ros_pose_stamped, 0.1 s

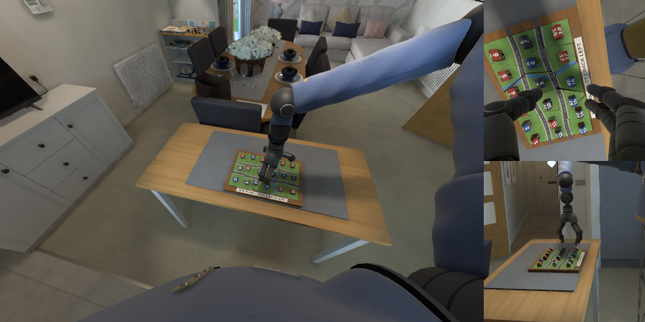R 577 -149 135, -2 -1 -100, -83 56 2, 79, tips 0 -52 177, 15 50 178, -15 50 178. Base. Camera 134 -7 766, 64 -1 -77, -2 -100 0
pose: {position: {x: 0.5773, y: -0.1491, z: 0.1355}, orientation: {x: 0.471, y: -0.882, z: -0.003, w: 0.011}}
gripper: {position: 0.0793}
thumb: {thumb_x: 0.0000, thumb_y: -0.0515, thumb_z: 0.1768}
index: {index_x: 0.0152, index_y: 0.0504, index_z: 0.1780}
middle: {middle_x: -0.0152, middle_y: 0.0500, middle_z: 0.1779}
base: {forward: 0.0000, left: 0.0000, turn_left: 0.000}

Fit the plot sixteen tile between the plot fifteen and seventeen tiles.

pose: {position: {x: 0.5981, y: -0.1617, z: 0.1842}, orientation: {x: 0.527, y: -0.850, z: 0.000, w: 0.008}}
gripper: {position: 0.0797}
thumb: {thumb_x: 0.0000, thumb_y: -0.0518, thumb_z: 0.1770}
index: {index_x: 0.0152, index_y: 0.0504, index_z: 0.1777}
middle: {middle_x: -0.0152, middle_y: 0.0505, middle_z: 0.1780}
base: {forward: 0.0000, left: 0.0001, turn_left: 0.000}
